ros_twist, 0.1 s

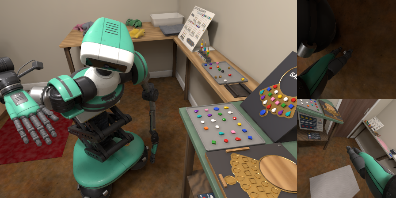R 342 -377 921, 0 1 -100, 100 0 0, 30, tips 55 104 74, 27 143 97, 5 153 102, -18 145 97, -40 123 85. L 228 365 77, 50 48 -72, 33 67 67, 48, tips 68 -88 86, 34 -146 93, 5 -157 97, -23 -148 93, -49 -124 82. Base. Camera 942 -469 1334, -59 59 -55, 73 69 -4

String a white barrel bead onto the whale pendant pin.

right_twist: {linear: {x: 0.000, y: 0.000, z: 0.000}, angular: {x: 0.00, y: 0.00, z: 0.00}}
right_gripper: {position: 0.029}
right_thumb: {thumb_x: 0.000, thumb_y: 0.000, thumb_z: 0.000}
right_index: {index_x: 0.000, index_y: 0.000, index_z: 0.000}
right_middle: {middle_x: 0.000, middle_y: 0.000, middle_z: 0.000}
right_ring: {ring_x: 0.000, ring_y: 0.000, ring_z: 0.000}
right_little: {little_x: 0.000, little_y: 0.000, little_z: 0.000}
left_twist: {linear: {x: -0.049, y: 0.025, z: 0.003}, angular: {x: 0.01, y: -0.18, z: 0.46}}
left_gripper: {position: 0.049}
left_thumb: {thumb_x: 0.000, thumb_y: 0.000, thumb_z: 0.000}
left_index: {index_x: 0.000, index_y: 0.000, index_z: 0.000}
left_middle: {middle_x: 0.000, middle_y: 0.000, middle_z: 0.000}
left_ring: {ring_x: 0.000, ring_y: 0.000, ring_z: 0.000}
left_little: {little_x: 0.000, little_y: 0.000, little_z: 0.000}
cmd_vel: {linear: {x: 0.000, y: 0.000}, angular: {z: 0.00}}
